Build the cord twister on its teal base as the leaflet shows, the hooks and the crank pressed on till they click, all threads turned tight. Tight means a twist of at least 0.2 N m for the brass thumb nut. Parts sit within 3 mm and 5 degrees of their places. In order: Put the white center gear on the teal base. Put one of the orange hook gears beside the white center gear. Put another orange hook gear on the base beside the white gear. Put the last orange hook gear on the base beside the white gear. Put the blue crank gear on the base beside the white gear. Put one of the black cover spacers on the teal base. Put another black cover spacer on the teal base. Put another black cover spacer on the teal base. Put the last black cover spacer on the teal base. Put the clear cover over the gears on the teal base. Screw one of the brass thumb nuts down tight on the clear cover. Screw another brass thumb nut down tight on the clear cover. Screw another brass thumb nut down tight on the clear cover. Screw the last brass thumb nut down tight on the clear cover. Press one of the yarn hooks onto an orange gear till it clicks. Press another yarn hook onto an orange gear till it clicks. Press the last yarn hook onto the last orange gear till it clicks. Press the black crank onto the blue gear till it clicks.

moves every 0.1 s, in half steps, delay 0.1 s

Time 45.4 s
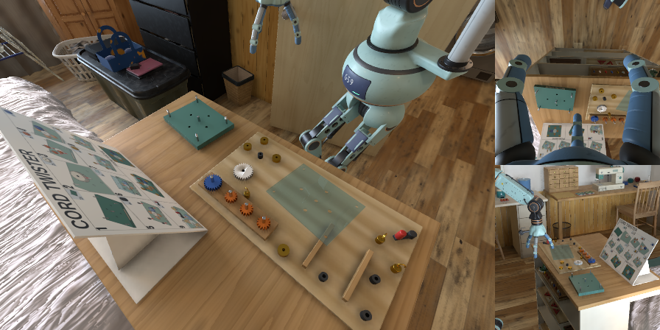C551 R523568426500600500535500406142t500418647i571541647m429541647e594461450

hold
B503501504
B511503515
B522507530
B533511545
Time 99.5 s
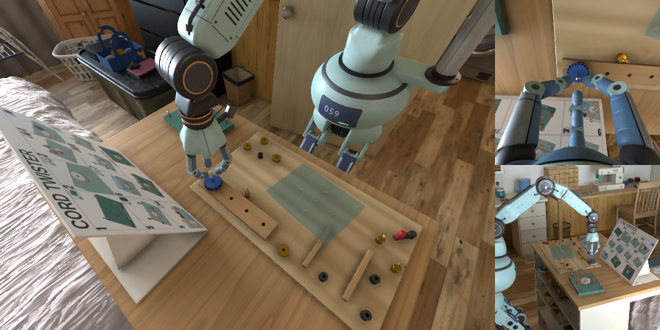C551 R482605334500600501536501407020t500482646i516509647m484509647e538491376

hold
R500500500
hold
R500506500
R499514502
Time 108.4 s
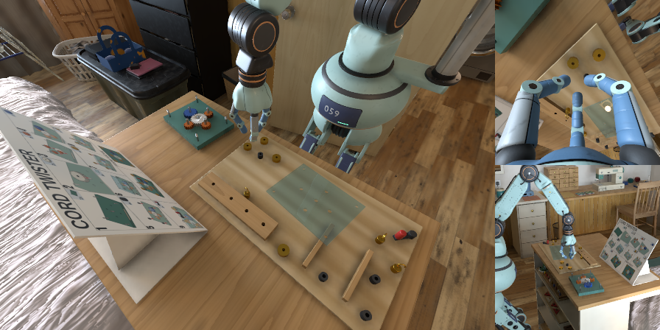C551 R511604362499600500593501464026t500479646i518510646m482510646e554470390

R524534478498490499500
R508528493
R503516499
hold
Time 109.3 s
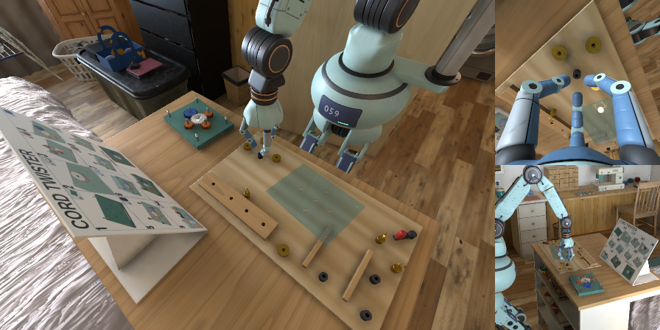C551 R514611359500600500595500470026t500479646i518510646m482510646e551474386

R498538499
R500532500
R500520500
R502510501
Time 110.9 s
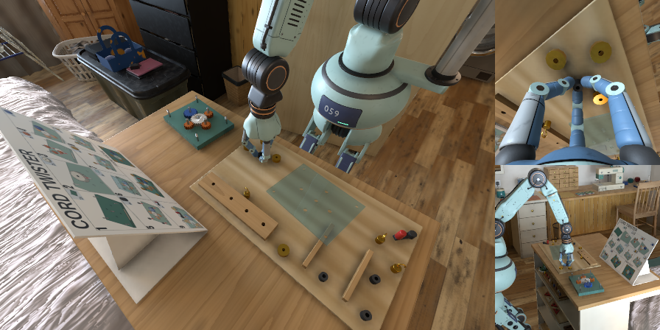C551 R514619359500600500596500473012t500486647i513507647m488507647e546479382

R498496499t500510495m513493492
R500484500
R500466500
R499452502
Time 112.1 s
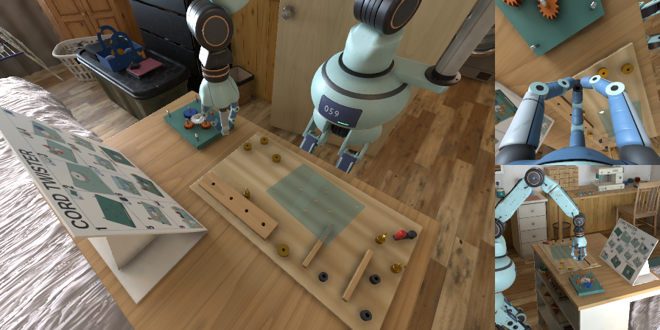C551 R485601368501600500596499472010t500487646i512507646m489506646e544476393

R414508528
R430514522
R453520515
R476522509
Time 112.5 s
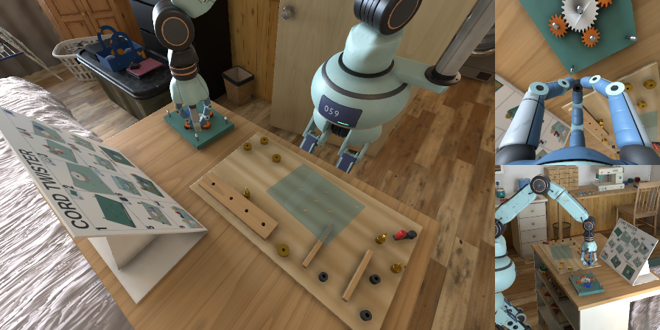C551 R467604374501600500596499472010t500487646i512507646m489506646e531486395

R492516503
R500508500
hold
hold
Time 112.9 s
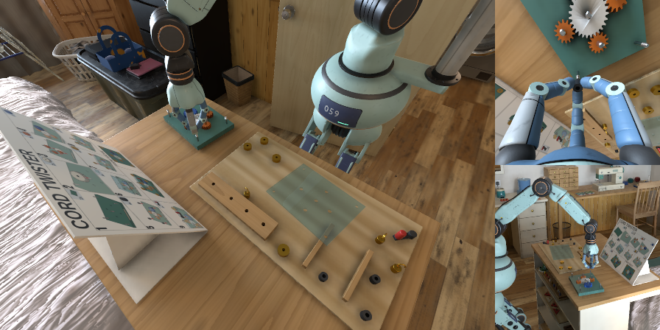C551 R466606374500600500596500472010t500487646i512507646m489506646e530487395

hold
R500502500
R500506500i489492493m511494493
R500508500
R500510500
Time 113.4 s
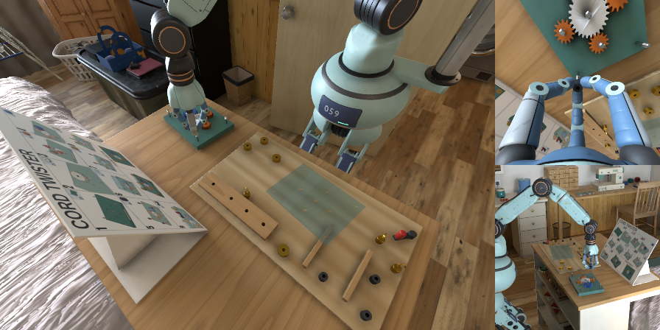C551 R466607374500600500596500472010t500487646i513506646m489506645e530488394

R500512500
R500512500
R500510500
R500510500i487494493m510494495
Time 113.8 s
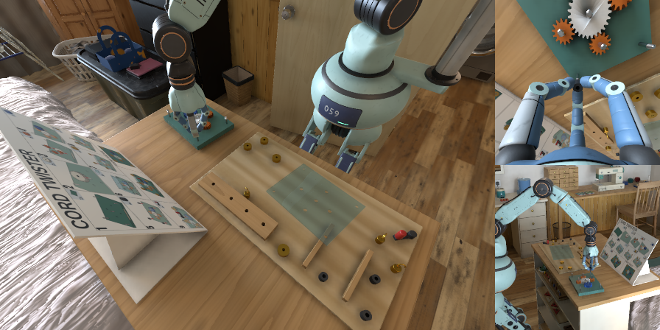C551 R466610374500600500596500472010t500487646i513506646m490506645e529489394

R500510500
R500510500
R500510500
R500512500
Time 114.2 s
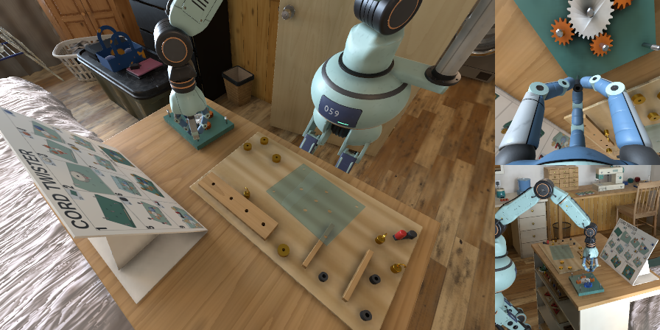C551 R466611374500600500596500472010t500487646i512507646m489506646e528490394

R500512500
R500510500
R500510500
R500510500
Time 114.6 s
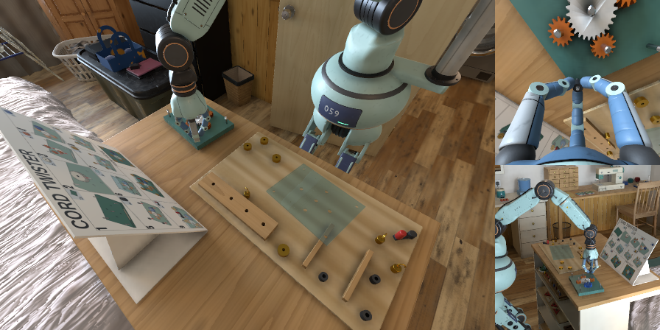C551 R466614374500600500596500472010t500487646i512507646m489506646e527492393

R500512500
R500512500
R500510500
R500510500
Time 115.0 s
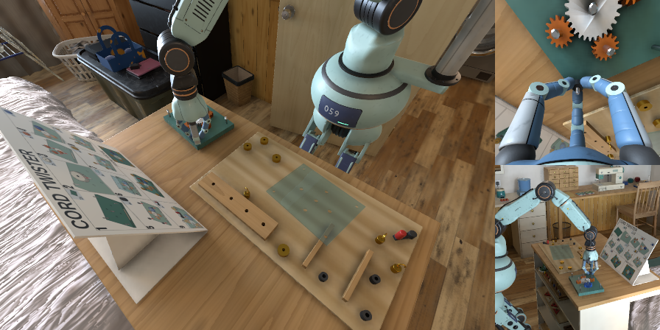C551 R466616374500600500596500472010t500487646i512507646m489506646e526493393

R500508500
R500500500
hold
hold
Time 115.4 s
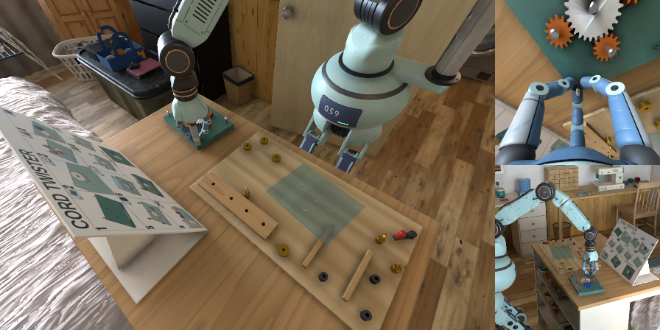C551 R466617374500600500596500472010t500487646i512507646m489506646e526493393

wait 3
Rt500507496i490494494m509494495
R500498500t500503499i496498498m503498498
Rt500499500i501500500m499500500
R500498500t500497500i502502500m497502500
R500488500t500496500i504502500m496502500
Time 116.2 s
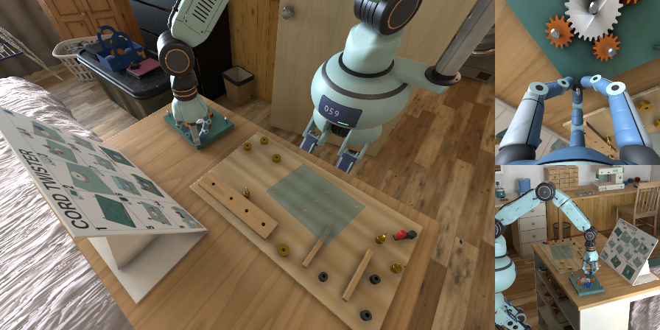C551 R466617374500600500596500472014t500485646i514508646m487507646e526493393

R500474500m497502500
R503456499t500497500i502501500m497502500
R506442492t500497500i502501500m497502500
R525444465t500497500
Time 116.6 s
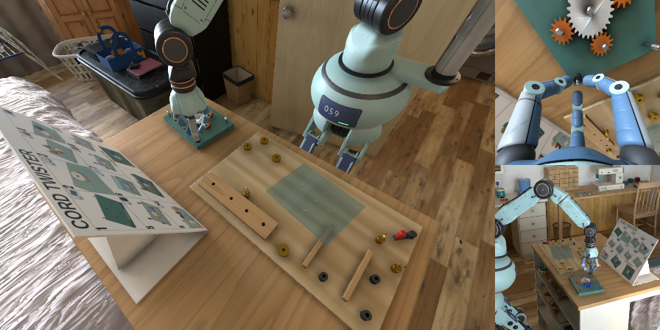C551 R467608373500600500596500472022t500481646i517509646m484510646e530488394

R548456436501498498500i501501501
R563472415501496498500
R570486405500494500500
R572496404500494500500
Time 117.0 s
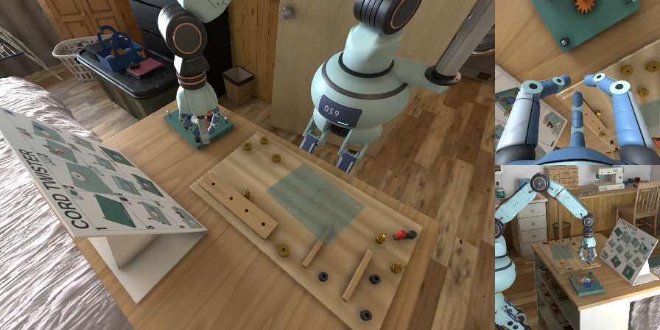C551 R480601357500600500597501474025t500479646i518510647m482510646e539482387

R571500403498494499500
R573502402498492499500
R572500404499492497500m500500501
R573500402499494497500
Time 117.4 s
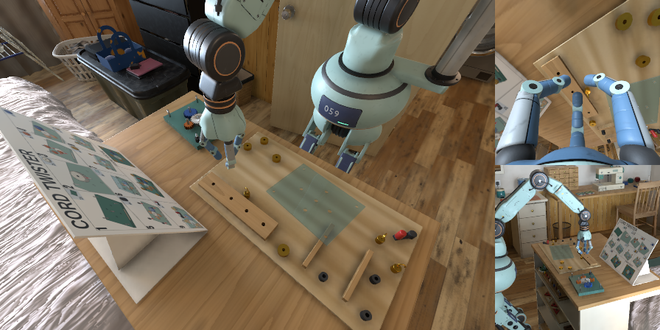C551 R496601335500600500598500480025t500479646i518510647m482510646e547481378

R573500402498494499500
R572500404498492499500
R572500404500494500500
R571500401500494500500
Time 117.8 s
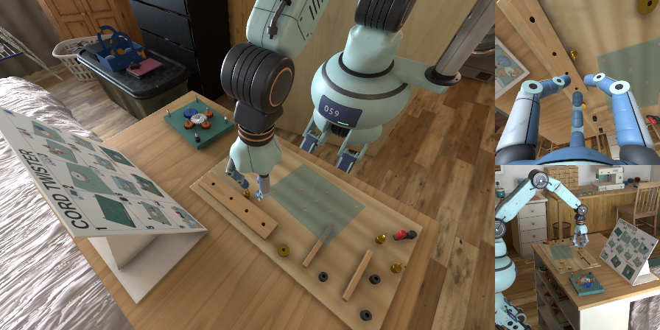C551 R512601314500600501599501484025t500479646i518510647m482510647e554484369

R571500403498492499500
R573502402498492499500
R572502404498494499500
R571506407498494499500
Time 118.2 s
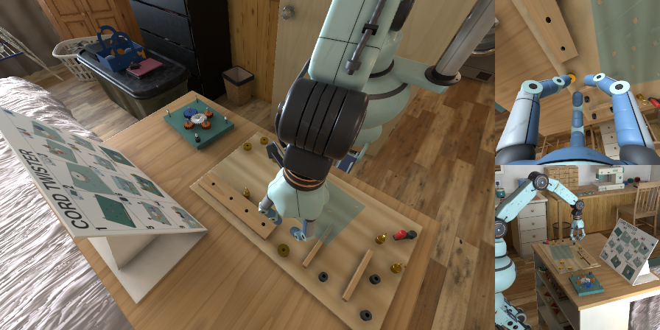C551 R528601293499600500599501490025t500479646i518510647m482510647e561490358

R562514416498494499500
R549526435498496499500
R536534453498496499500
R519534474
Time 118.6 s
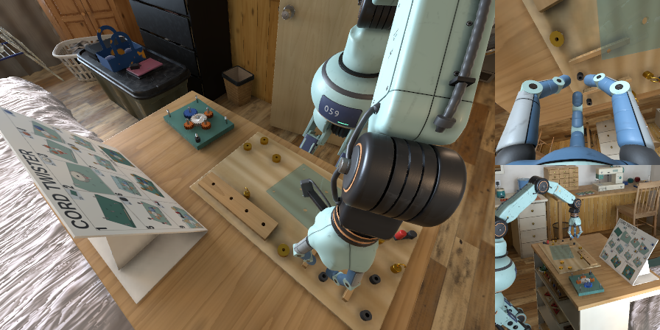C551 R540606278500600500600500493025t500479646i518510647m482510647e565499349

R507528490
R501516498
hold
hold
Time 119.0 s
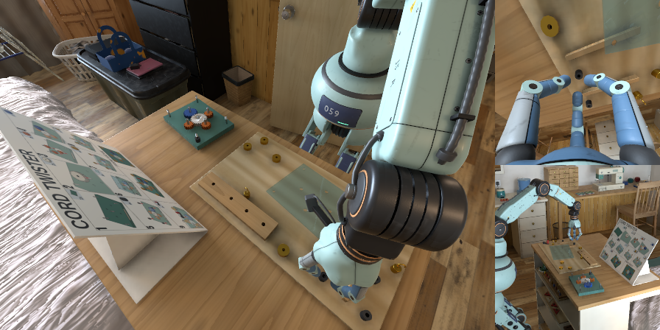C551 R540610277500600500600500494025t500479646i518510647m482510647e565502348

hold
R501512503500506500500
R503526504500512500500
R504536502
R502538501
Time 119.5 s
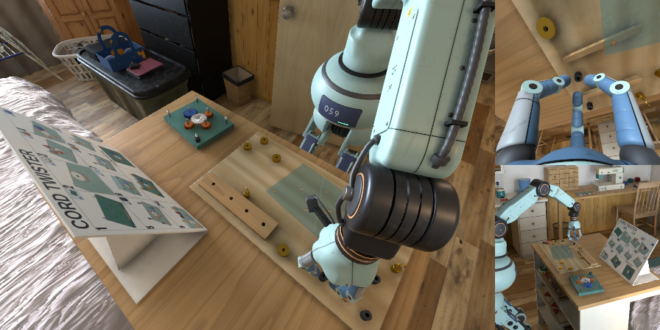C551 R541613277500600500599500489025t500479646i518510647m482510647e565503347

R500532500
R498520499
R500510500
hold
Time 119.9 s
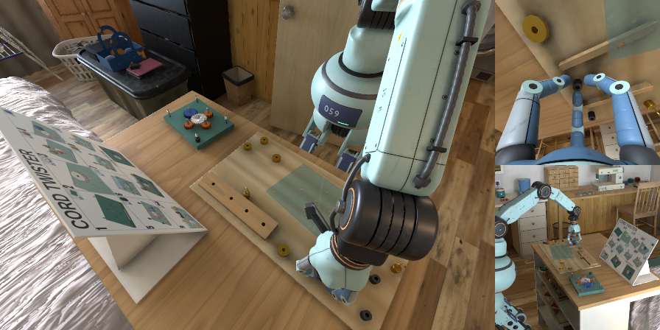C551 R541620277500600500599500488025t500479646i518510647m482510647e564507345

R500500500
hold
Rt500504501i495497500m505497500
hold
Rt500505500i495497499m505497499
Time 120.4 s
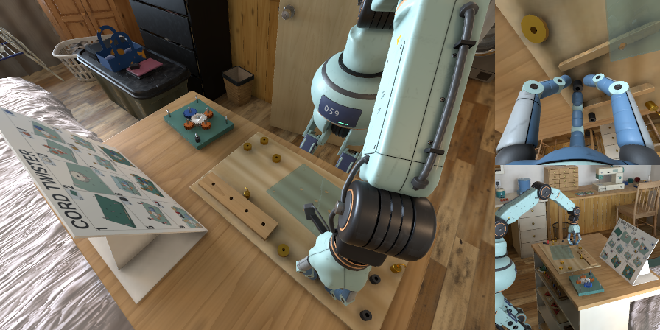C551 R541620277500600500599500488021t500481647i516509647m484509647e564507345

Rt500506500i495497500m506497500
Rt500506500i495497500m505497500
Rt500501499i499500499m501499499
Rt500504497i494497496m506496496
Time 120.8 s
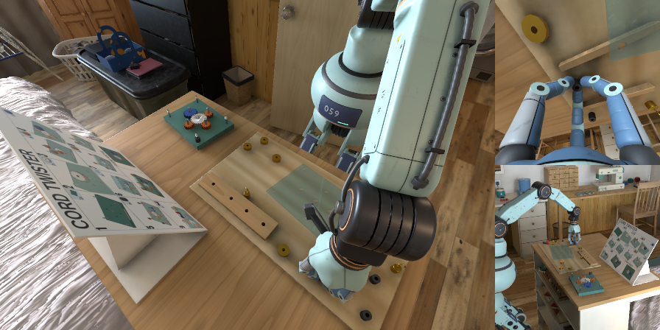C551 R541619277500600500599500488012t500486648i512507648m488507648e564507345

Rt500509495i489494493m512493493
R500498500t500511494i486492492m514492491
R500488500
R500474500t500510495
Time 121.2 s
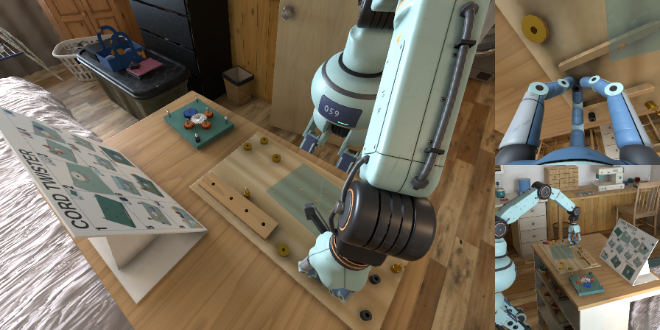C551 R541619277500600500599500488010t500487646i511506646m489507646e564506346

R499454502
R496438509
R485434537500504500500
R470440568500510500500
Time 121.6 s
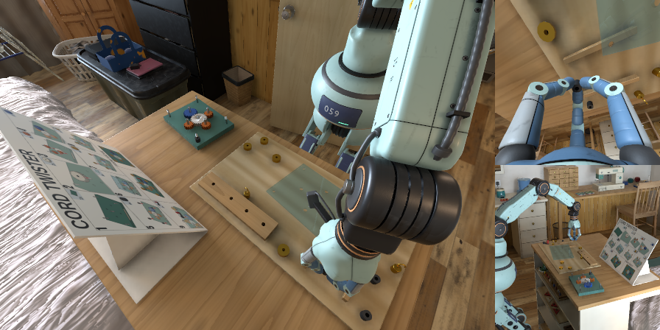C551 R540608279500600499599500488010t500487646i511506646m489507646e565501348

R457458595501514498500
R451480612503516499500
R450494616503518499500
R447498616502520501500
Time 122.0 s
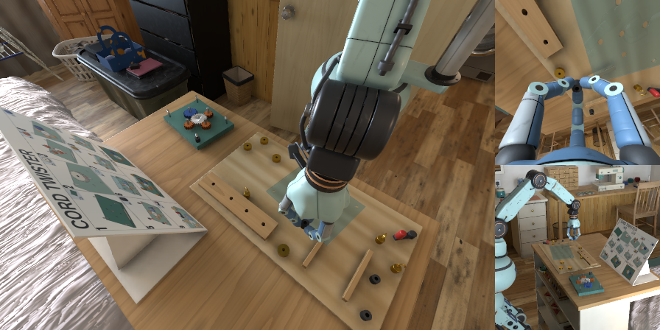C551 R529601303500600499597500476010t500487646i511506646m489507646e561484364

R447500616502520501500
R449500617502520501500
R449500617503520499500
R448500615503518499500
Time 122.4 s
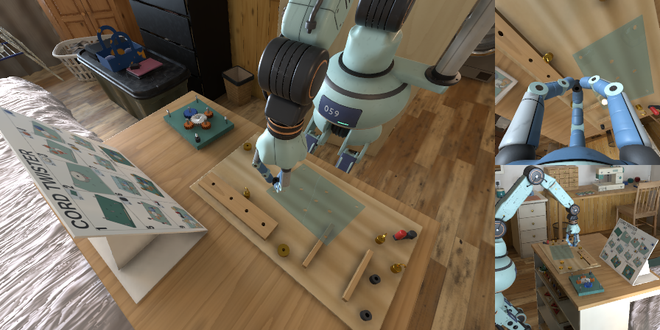C551 R519601326500600499593500463010t500487646i511506646m489507646e558477374

R448500615502520501500
R449500617502520501500m512491492
R450500614502520501500
R448500615502520501500
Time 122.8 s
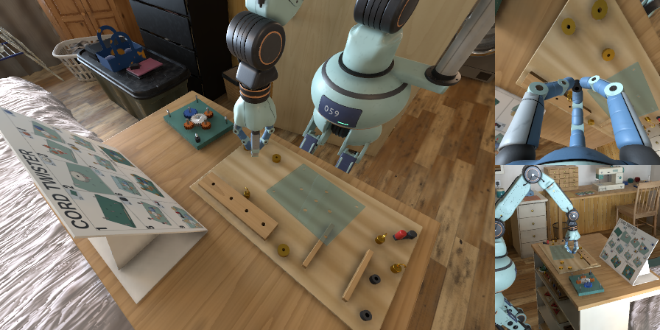C551 R506601354500600500585500448010t500486646i511506646m489506646e552472388

R448502615502520501500
R450502614502520501500
R450502609502518501500
R454504602502516501500
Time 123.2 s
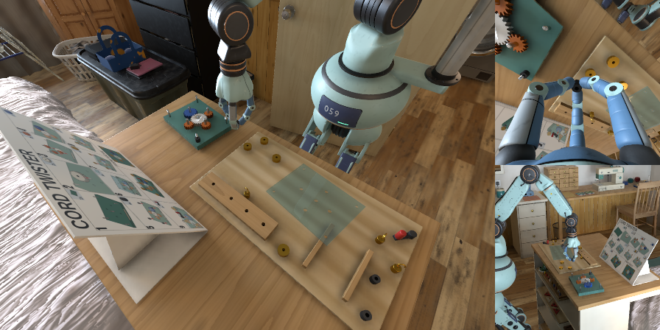C551 R496601376500600499578500437010t500486646i511506646m489506646e549471395

R461510586502514501500
R472516564502510501500
R482522538
R490522515502502501500
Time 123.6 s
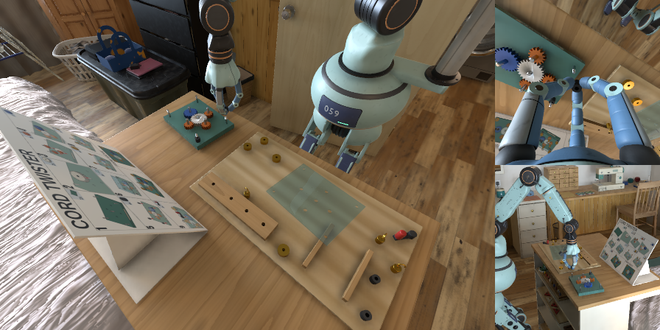C551 R488604393500600500571500430010t500486646i511506646m489506646e542473403

R497514505
hold
hold
hold
hold
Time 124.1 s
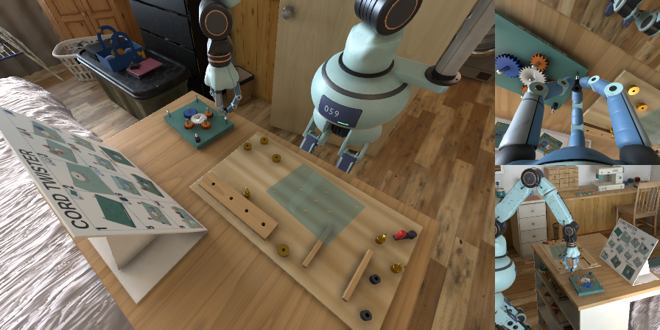C551 R488606394500600500571500430010t500486646i511506646m489506646e540474403

R500504500
R500508500
R501510498
R501510498
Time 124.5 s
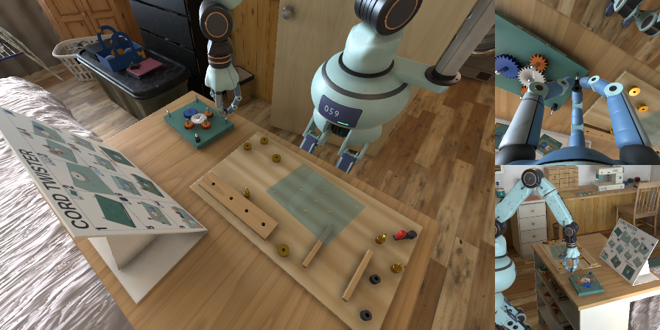C551 R488607394500600500571500430010t500486646i511506646m489506646e540475403

R502512501
R500512500
R500510500
R500510500
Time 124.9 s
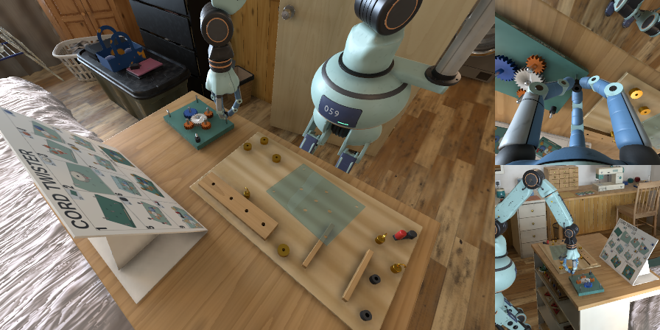C551 R488610394500600500571500430010t500486646i511506646m489506646e538476402

R500510500
R500512500
R500512500
R500510500
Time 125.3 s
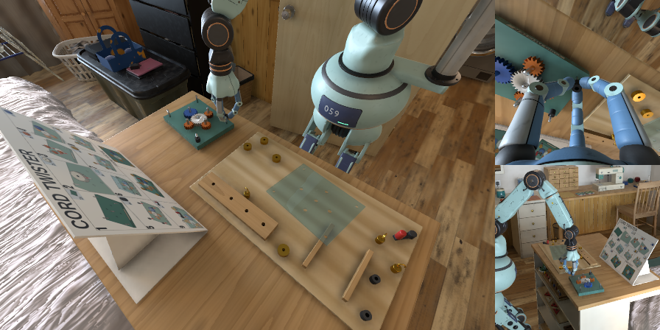C551 R488612394500600500571500430010t500486646i511506646m489506646e537477402

R500510500
R500510500
R500510500
R500512500
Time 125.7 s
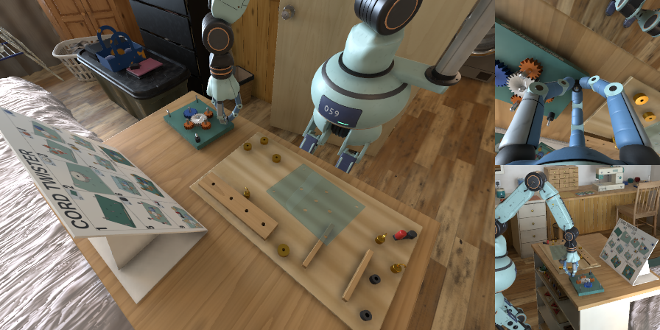C551 R488614394500600500571500430010t500486646i511506646m489506646e535479401

R500512500
R500510500
R500510500
R500510500
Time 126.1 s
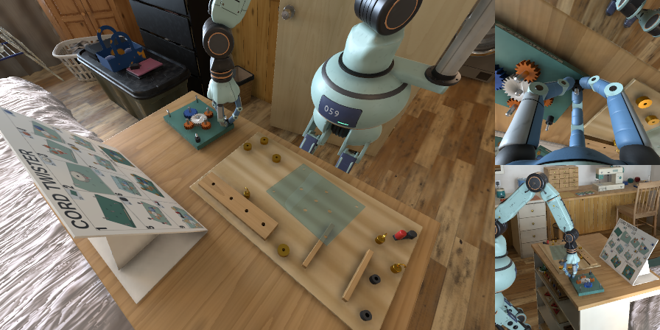C551 R488617394500600500571500430010t500487646i511506646m489506646e534480401

R500500500
hold
hold
hold
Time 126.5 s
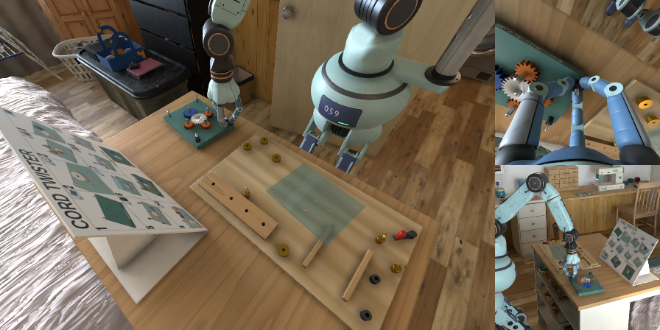C551 R488617394500600500571500430010t500486646i511506646m489506646e534480401

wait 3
Rt500508496i490495494m510494494
R500498500t500503499i496498498m504498498
Rt500499500i501500500m499500500
R500498500t500497500i502501500m498501500
R500488500t500495500i504502500m496502500
R500472500
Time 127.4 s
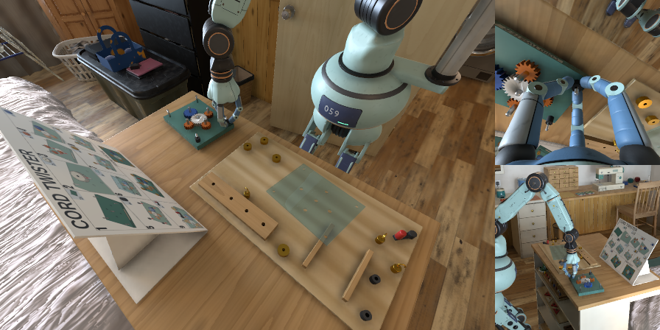C551 R488616394500600500571500430015t500484646i513507646m487507646e535479401

R502454496t500498500i503502500
R508442488t500498500i503502500m497502500
R528444460498506499500
R547458429498512499500
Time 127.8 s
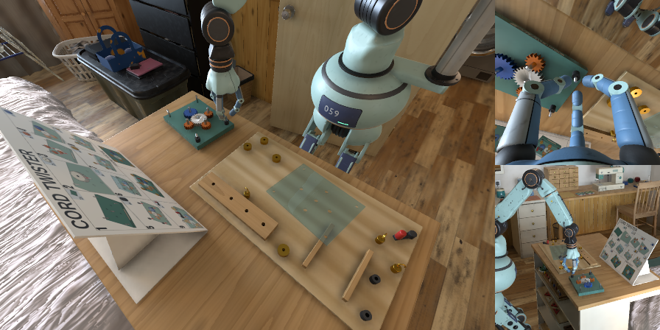C551 R489605392499600500571500429023t500480646i516509646m483509646e543472401

R560476407501516498500
R567490397501520498500
R569498393498522499500i501501500
R569500393498524499500
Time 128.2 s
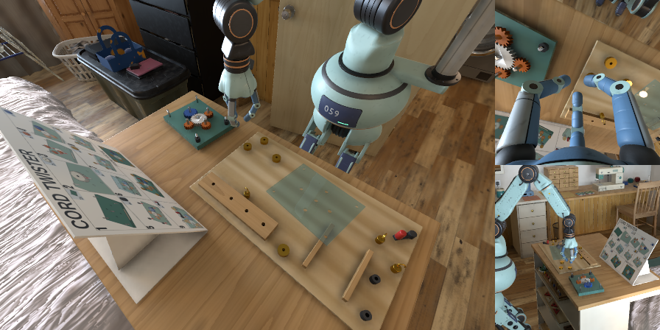C551 R503601371499600501560501420025t500479647i517510646m482510646e553469393

R570500394498526499500
R570500394498526499500
R569500391499526497500
R569500391499524497500
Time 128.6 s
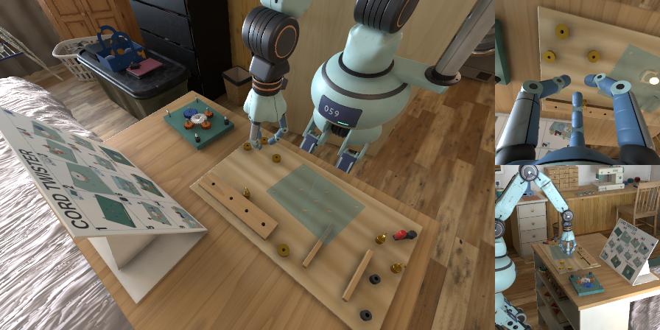C551 R518601349499600501544501410026t500479647i518511646m482510646e559470384

R569500391496526498500
R569502391496526498500
R569502391498526499500
R569502391498526499500
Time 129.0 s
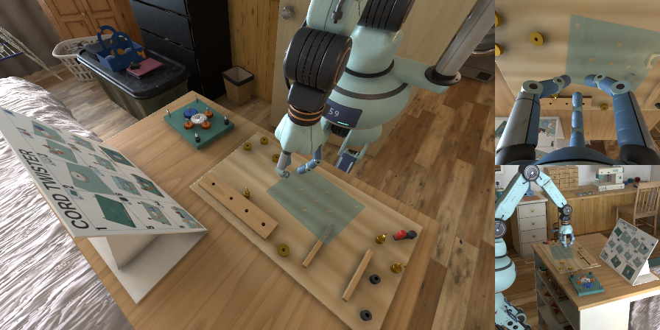C551 R534601325499600500526501403026t500479647i518511646m482510646e565474374

R569500393498524499500
R570500394499524497500
R571502392499526497500
R569502393498526499500
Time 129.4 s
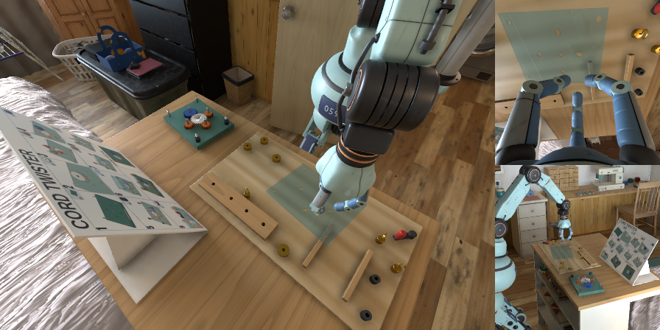C551 R547600305499600501510501400026t500479647i518511646m482510646e569479365

R563508399498524499500
R559514408498522499500
R548526427498518499500
R534534447496512498500
